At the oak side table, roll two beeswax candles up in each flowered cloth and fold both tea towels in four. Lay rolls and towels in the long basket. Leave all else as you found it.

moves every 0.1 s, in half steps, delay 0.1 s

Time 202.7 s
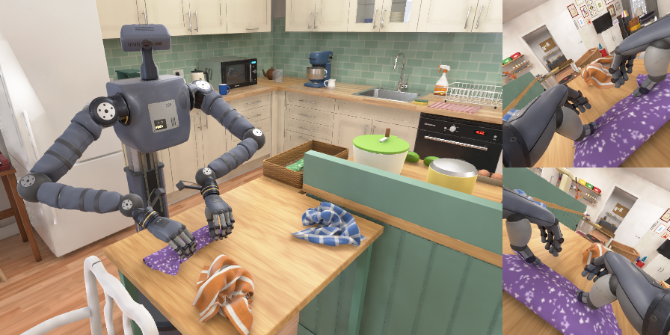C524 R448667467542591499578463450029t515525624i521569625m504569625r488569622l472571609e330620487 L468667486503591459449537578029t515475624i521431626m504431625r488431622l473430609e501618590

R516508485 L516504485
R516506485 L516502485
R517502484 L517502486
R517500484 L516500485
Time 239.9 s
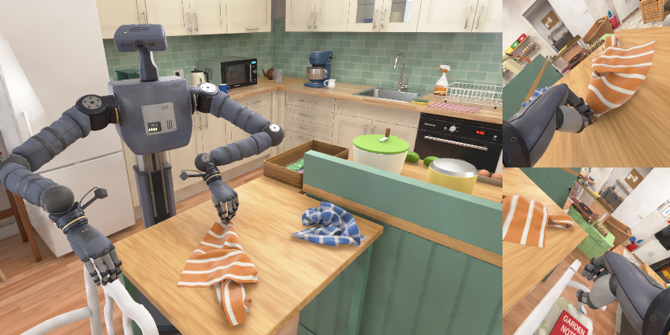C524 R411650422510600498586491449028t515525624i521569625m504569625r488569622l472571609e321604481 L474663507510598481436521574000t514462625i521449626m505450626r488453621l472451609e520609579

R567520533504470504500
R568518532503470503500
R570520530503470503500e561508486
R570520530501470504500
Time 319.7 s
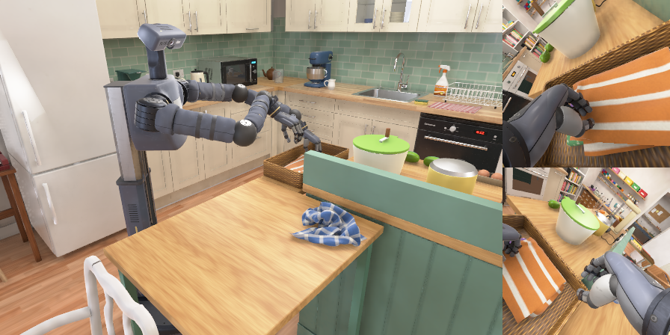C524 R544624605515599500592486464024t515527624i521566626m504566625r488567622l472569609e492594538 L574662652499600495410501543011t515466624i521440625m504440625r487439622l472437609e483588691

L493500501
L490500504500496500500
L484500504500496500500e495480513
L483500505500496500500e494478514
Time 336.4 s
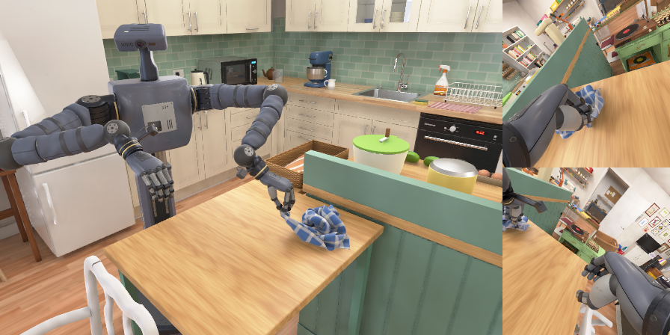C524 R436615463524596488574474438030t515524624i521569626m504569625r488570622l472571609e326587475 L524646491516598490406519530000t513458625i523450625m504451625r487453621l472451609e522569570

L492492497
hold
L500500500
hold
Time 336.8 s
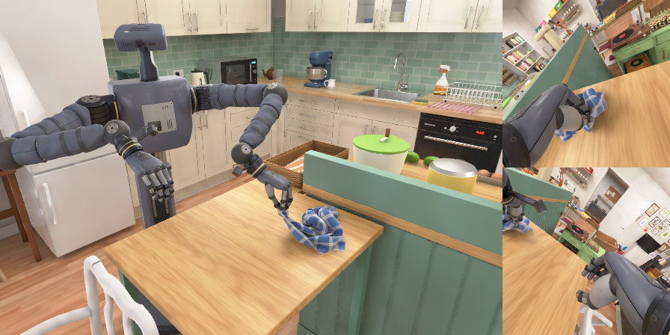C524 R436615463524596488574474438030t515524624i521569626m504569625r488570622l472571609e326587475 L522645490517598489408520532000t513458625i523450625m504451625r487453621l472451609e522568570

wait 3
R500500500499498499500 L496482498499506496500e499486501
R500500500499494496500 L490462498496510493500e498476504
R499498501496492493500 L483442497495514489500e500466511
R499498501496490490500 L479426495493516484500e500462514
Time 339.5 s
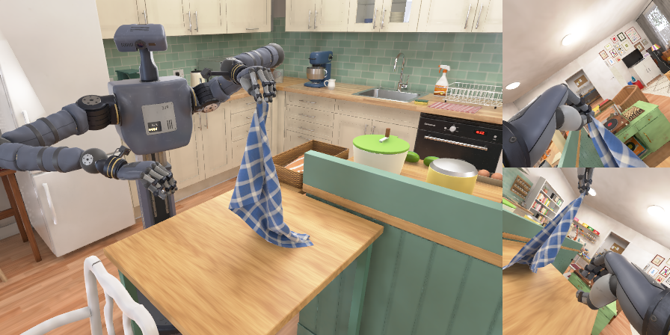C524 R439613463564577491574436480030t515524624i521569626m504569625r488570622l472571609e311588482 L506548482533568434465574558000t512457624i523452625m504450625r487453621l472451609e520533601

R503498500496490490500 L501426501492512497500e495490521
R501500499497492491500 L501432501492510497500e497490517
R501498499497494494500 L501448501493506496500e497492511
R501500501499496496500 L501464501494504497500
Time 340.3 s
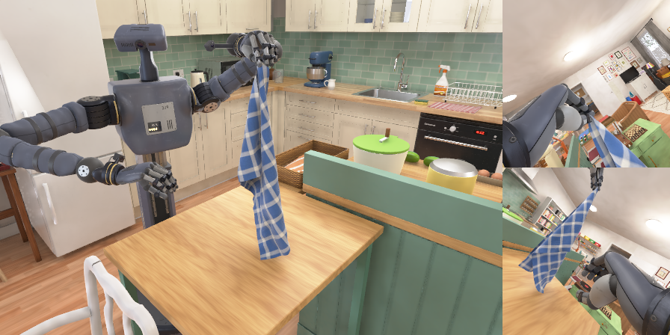C524 R439613463571571494570429488030t515524624i521569626m504569625r488570622l472571609e312582481 L506529482529561426474579555000t512457624i523452625m504450626r487453621l472451609e519531604

hold
hold
hold
hold
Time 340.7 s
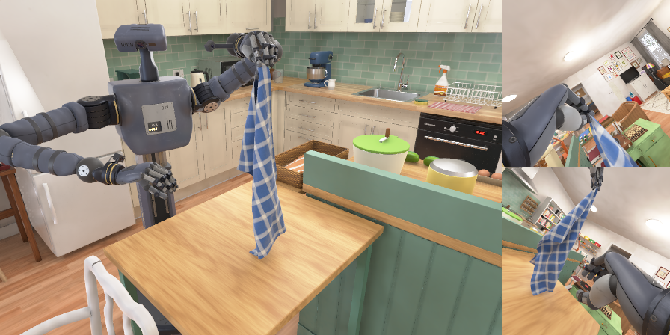C524 R439613463571571494570429488030t515524624i521569626m504569625r488570622l472571609e312582481 L506529482529561426474579555000t512457624i523452625m504450626r487453621l472451609e519531604

hold
hold
hold
hold
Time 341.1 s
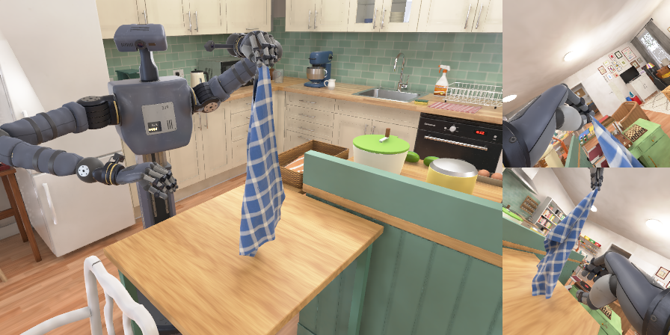C524 R439613463571571494570429488030t515524624i521569626m504569625r488570622l472571609e312582481 L506529482529561426474579555000t512457624i523452625m504450626r487453621l472451609e519531604

hold
hold
hold
hold
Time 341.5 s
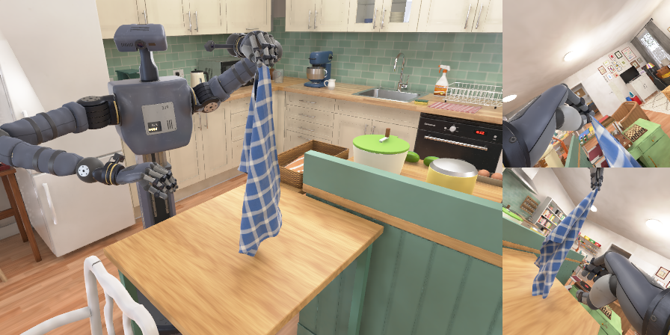C524 R439613463571571494570429488030t515524624i521569626m504569625r488570622l472571609e312582481 L506529482529561426474579555000t512457624i523452625m504450626r487453621l472451609e519531604

hold
hold
hold
hold
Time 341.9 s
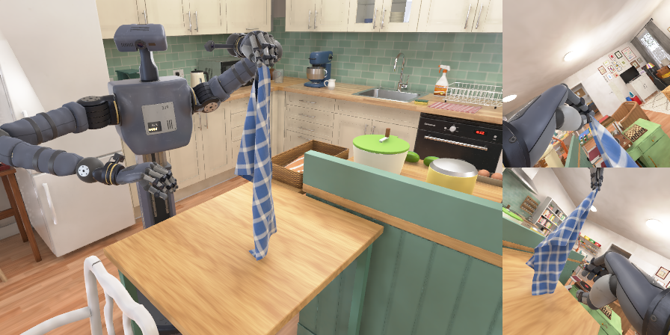C524 R439613463571571494570429488030t515524624i521569626m504569625r488570622l472571609e312582481 L506529482529561426474579555000t512457624i523452625m504450626r487453621l472451609e519531604

hold
hold
hold
hold
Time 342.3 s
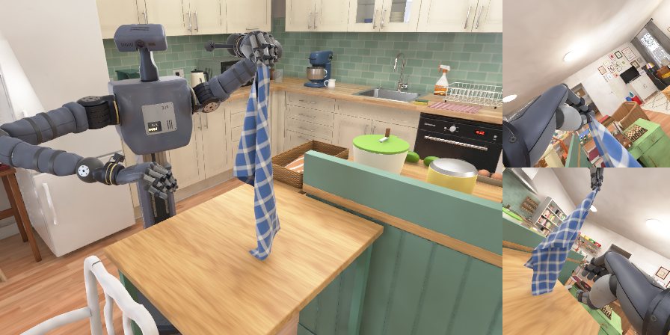C524 R439613463571571494570429488030t515524624i521569626m504569625r488570622l472571609e312582481 L506529482529561426474579555000t512457624i523452625m504450626r487453621l472451609e519531604

hold
hold
hold
hold
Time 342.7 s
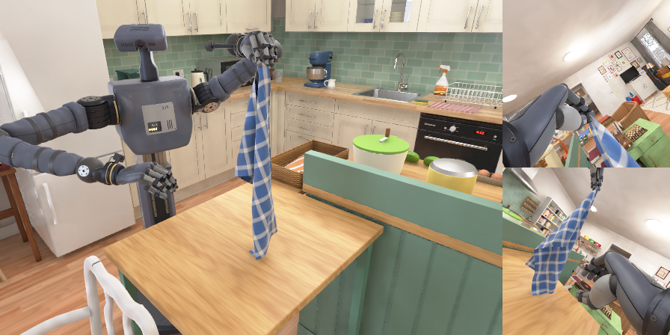C524 R439613463571571494570429488030t515524624i521569626m504569625r488570622l472571609e312582481 L506529482529561426474579555000t512457624i523452625m504450626r487453621l472451609e519531604

hold
hold
hold
hold
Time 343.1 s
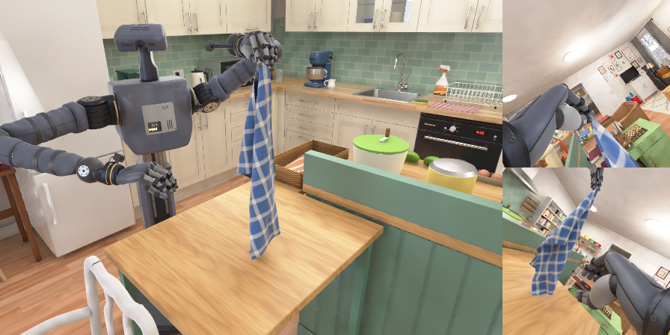C524 R439613463571571494570429488030t515524624i521569626m504569625r488570622l472571609e312582481 L506529482529561426474579555000t512457624i523452625m504450626r487453621l472451609e519531604

hold
hold
hold
hold
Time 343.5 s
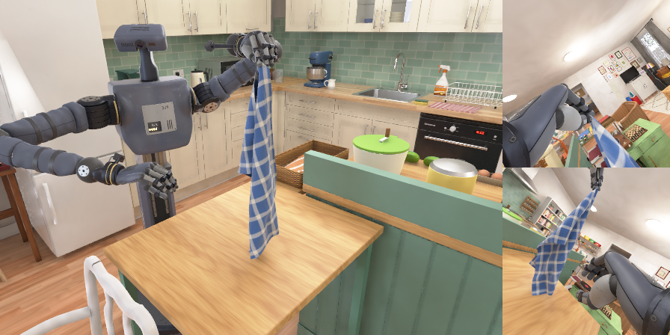C524 R439613463571571494570429488030t515524624i521569626m504569625r488570622l472571609e312582481 L506529482529561426474579555000t512457624i523452625m504450626r487453621l472451609e519531604

hold
hold
hold
hold
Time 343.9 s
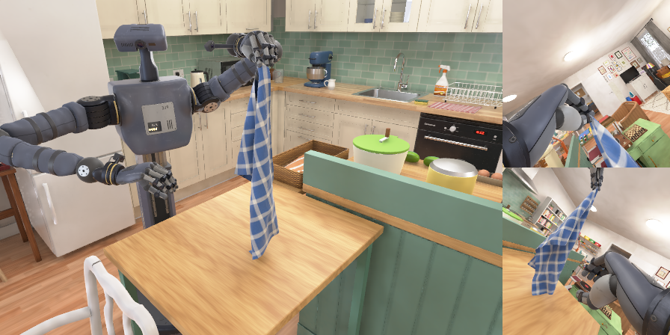C524 R439613463571571494570429488030t515524624i521569626m504569625r488570622l472571609e312582481 L506529482529561426474579555000t512457624i523452625m504450626r487453621l472451609e519531604

hold
hold
hold
hold
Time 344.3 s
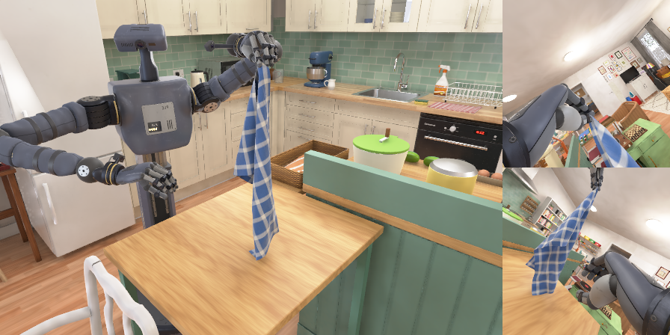C524 R439613463571571494570429488030t515524624i521569626m504569625r488570622l472571609e312582481 L506529482529561426474579555000t512457624i523452625m504450626r487453621l472451609e519531604

hold
hold
hold
hold
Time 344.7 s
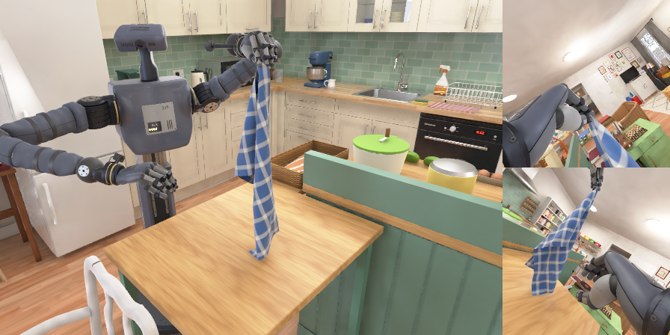C524 R439613463571571494570429488030t515524624i521569626m504569625r488570622l472571609e312582481 L506529482529561426474579555000t512457624i523452625m504450626r487453621l472451609e519531604

hold
hold
hold
hold
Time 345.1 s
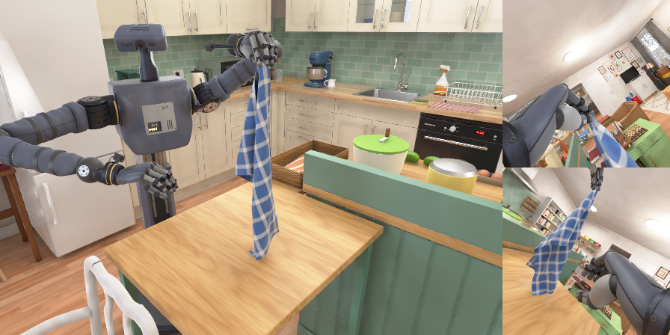C524 R439613463571571494570429488030t515524624i521569626m504569625r488570622l472571609e312582481 L506529482529561426474579555000t512457624i523452625m504450626r487453621l472451609e519531604

hold
hold
hold
hold
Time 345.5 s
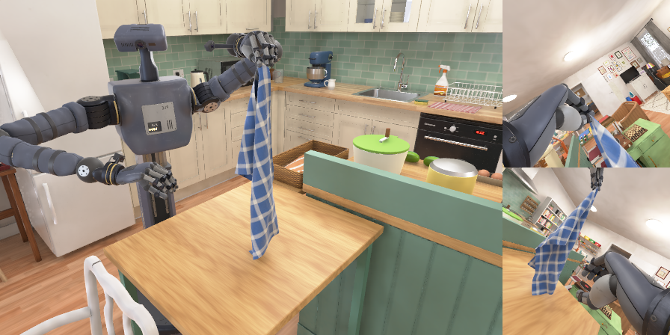C524 R439613463571571494570429488030t515524624i521569626m504569625r488570622l472571609e312582481 L506529482529561426474579555000t512457624i523452625m504450626r487453621l472451609e519531604

hold
hold
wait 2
R507502499504504499500t500497500i500503500m500503500r500503500l500503500 L501498499503504503500
R510504496511508498500 L503496497503506506500
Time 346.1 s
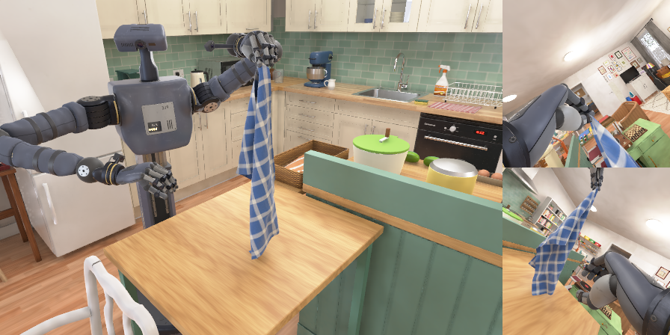C524 R439613463571571494570429488030t515524624i521569626m504569625r488570622l472571609e312582481 L506529482529561426474579555000t512457624i523452625m504450626r487453621l472451609e519531604

R510506496516510496500 L506494497503508506500
R510504493516512496500 L507494496504510507500
R512506492517516495500 L507494496505510509500
R514506489520518492500 L509492495504510510500
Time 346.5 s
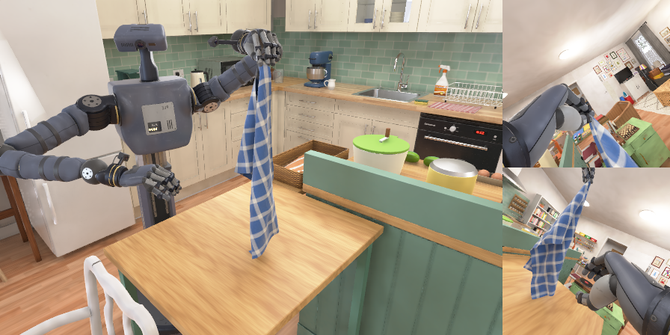C524 R442614462572569496566430474036t515522624i521572626m504572625r488573622l472574609e314602484 L507528481521565427473576560000t512457624i523452625m504449626r487453621l472451609e519531605

R516508488523520492500 L510490493504512510500
R517508489524522494500 L510492493505514511500
R519508491526522492500 L510492493505514511500
R519506491526522492500 L511492495505512511500
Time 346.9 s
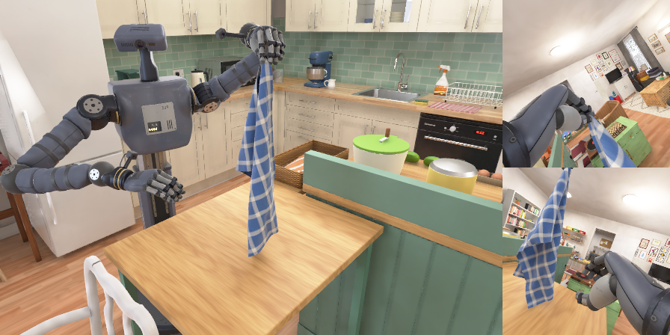C524 R446616460575566497556433451036t515522624i521572626m504572625r488573622l472574609e321619490 L509527479508569428473571565000t512457624i523452625m504449626r487453621l472451609e519531605

R516506491524522494500 L511492495505512511500
R517506492524522494500 L510492493505514511500
R517508492526522492500 L510494493505514511500
R517508492526520492500 L513494493505514511500
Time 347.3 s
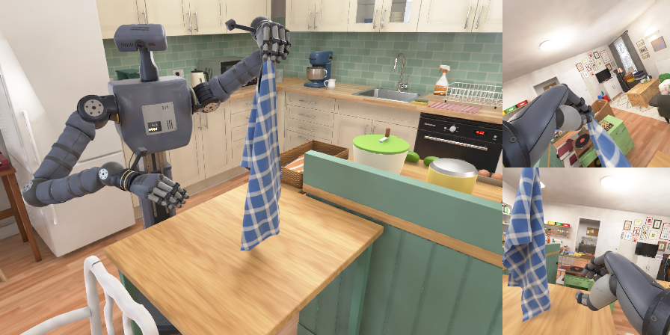C524 R449617458578562496544441433036t515522624i521572626m504572625r488573622l472574609e328630494 L511525478497572431474566570000t511456624i523452625m504448626r487453621l472451609e520532604

R516508493524520494500 L513496493508514512500
R516508493524522494500 L511496495508514512500
R516506493526522492500 L510496496505512511500
R516508493527520494500 L513496496505512511500
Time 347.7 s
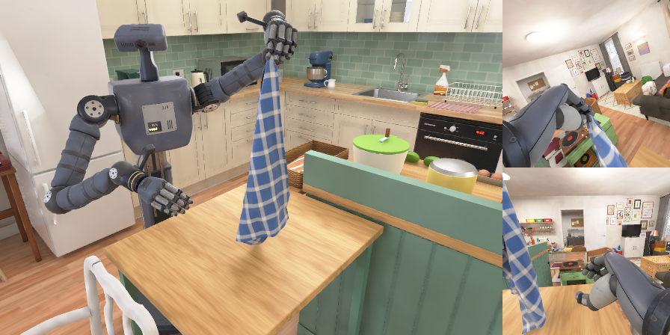C524 R454619456582558495527455415036t515522624i521572626m504572625r488573622l472574609e342642502 L513524477481575437477559577000t511456624i523452625m504448627r487453621l472451609e522537598

R516506493524520494500 L513496496505514511500
R516506493524522494500 L513498496505514511500
R517508492524522494500 L514498495507512510500
R517508495524520494500 L513496496508512512500
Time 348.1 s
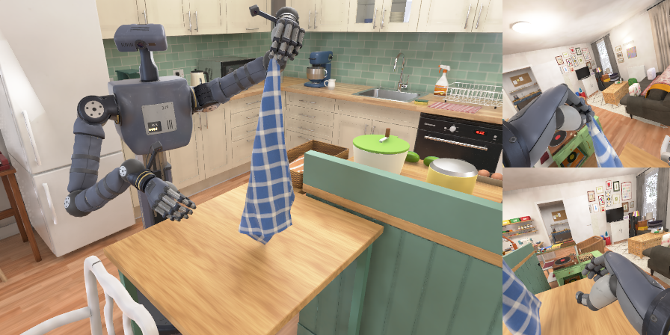C524 R457620454584554493510472404036t515522624i521572626m504572625r488573622l472574609e354647508 L516524476469576443480554582000t511456624i523452625m504448627r487453621l472451609e522540592

R516506493526520492500e545506513 L510496496507514513500
R517506492526522492500e535496500 L511498495505514511500
R517508492526522495500e531492492 L513498493505512511500
R517508492526520495500e529490490 L513498493505512511500
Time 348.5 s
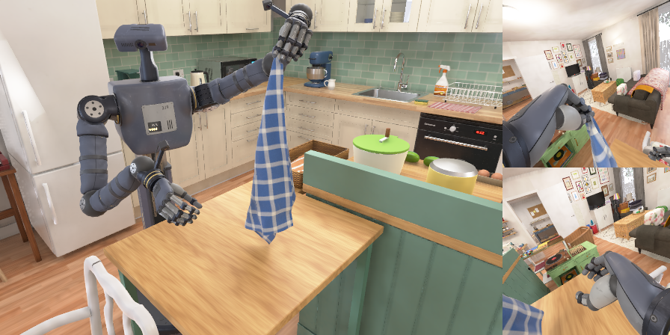C524 R461622452586551489493492401036t515522624i521572626m504572625r488573622l472574609e363647509 L518523475456575451484548586000t511455624i523452625m504447627r487453621l472451609e520541584

R519506493526520492500e529488487 L511498495505514511500
R517508492526520492500e529488487 L511496495507514513500
R516506493524520494500e527486485 L511498495508512512500
R514506495520518495500e523486487 L509498495505510509500
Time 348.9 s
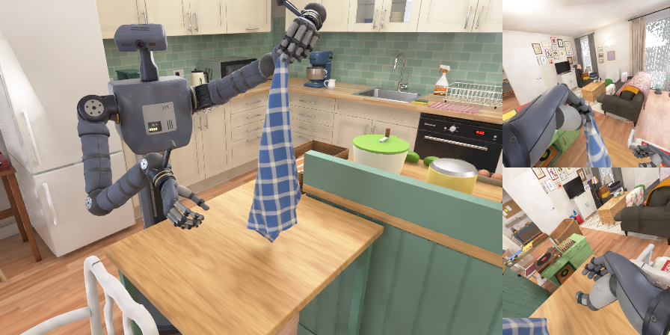C524 R465623450586548486479510403036t515522624i521572626m504572625r488573622l472574609e368645507 L520522474446573458488543590000t511455624i523452625m504447627r487453621l472451609e517541576

R511506495519514496500e520486489 L509496497504508507500
R511504495516512496500e519486488 L507498499504508507500
R514504495517514495500e519484485 L501500501e451486450
R513506493520516495500e520482484 L494502500501502501500
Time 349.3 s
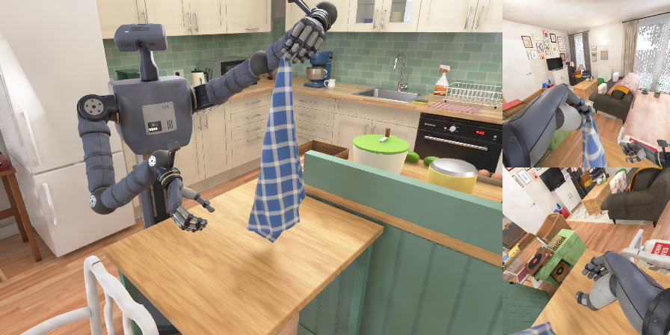C524 R468625449586547482467526409036t515522624i521572626m504572625r488573622l472574609e373641503 L522522474438570465493539592000t511455624i523453625m504447627r487453621l472451609e504537561

R510504496514510498500e513486488
R507500502
hold
hold
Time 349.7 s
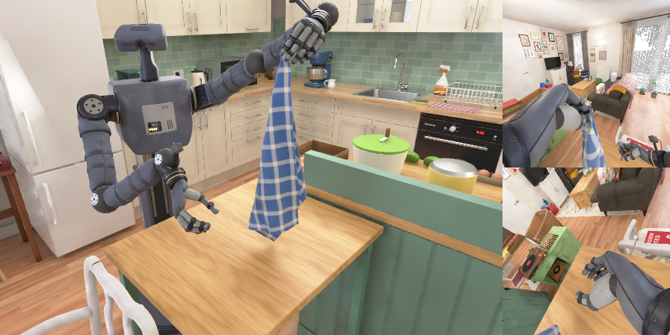C524 R470626448586547481462534414036t515522624i521572626m504572625r488573622l472574609e375640502 L522522474438570466493539592000t511455624i523453625m504447627r487453621l472451609e504538562

hold
hold
hold
hold
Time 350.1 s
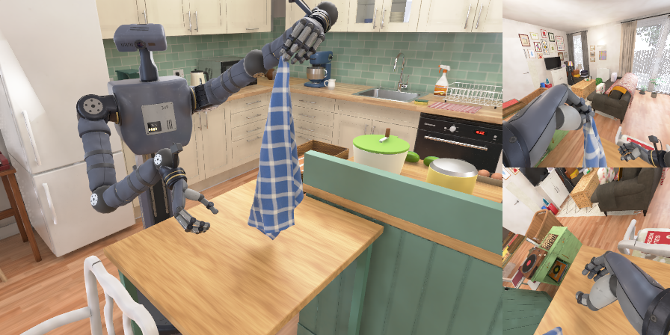C524 R470626447586547481462534414036t515522624i521572626m504572625r488573622l472574609e375640502 L521522474438571466493538592000t511455624i523453625m504447627r487453621l472451609e504538562

hold
hold
hold
hold
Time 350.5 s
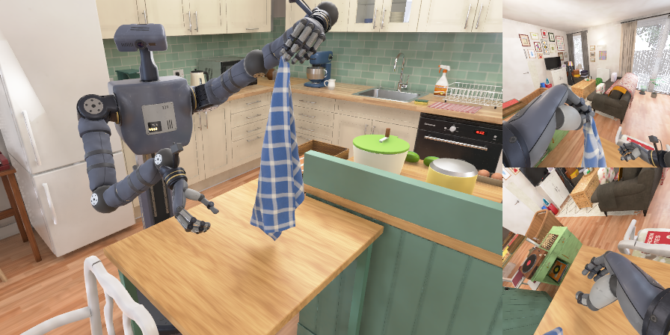C524 R470625447586547481462534414036t515522624i521572626m504572625r488573622l472574609e375640502 L521522474438571466493538592000t511455624i523453625m504447627r487453621l472451609e504538562

hold
hold
hold
hold
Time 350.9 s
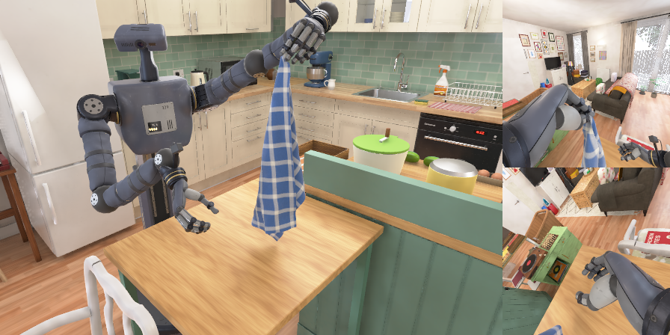C524 R470626448586547481462534414036t515522624i521572626m504572625r488573622l472574609e375640502 L522522474438571466493539592000t511455624i523453625m504447627r487453621l472451609e504538562

hold
hold
hold
hold
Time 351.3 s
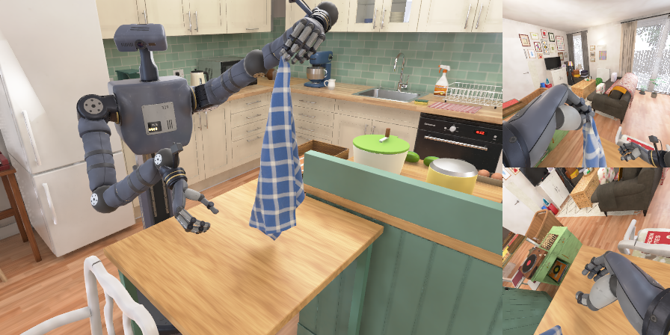C524 R470626448586547481462534414036t515522624i521572626m504572625r488573622l472574609e375640502 L522522474438571466493539592000t511455624i523453625m504447627r487453621l472451609e504538562

hold
hold
hold
hold
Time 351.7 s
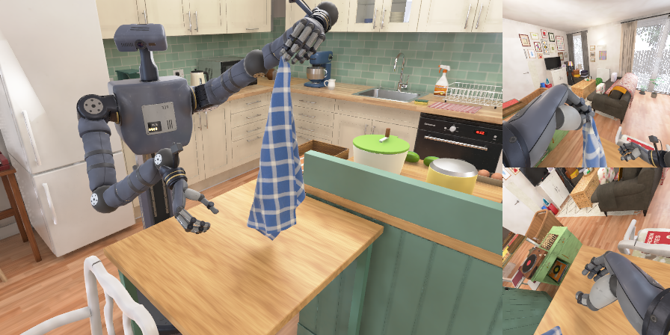C524 R470626448586547481462534414036t515522624i521572626m504572625r488573622l472574609e375640502 L522522474438571466493539592000t511455624i523453625m504447627r487453621l472451609e504538562

hold
hold
hold
hold
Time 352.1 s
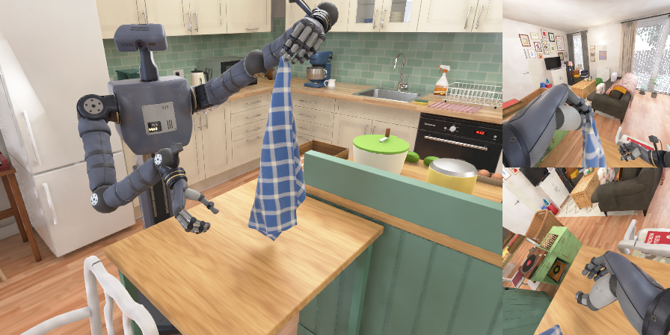C524 R470625448586547481462534414036t515522624i521572626m504572625r488573622l472574609e375640502 L522522474438571466493539592000t511455624i523453625m504447627r487453621l472451609e504538562

hold
hold
hold
hold
